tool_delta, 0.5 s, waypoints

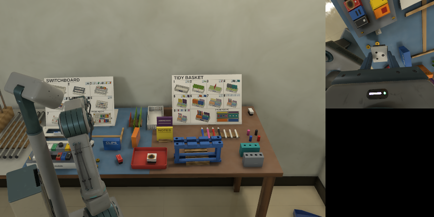R -404 937 1176, 0 100 0, 31 0 95, 43. Base. Camera 1064, -1 54 84, 100 2 0

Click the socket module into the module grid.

R499501500500500500490 B473500502
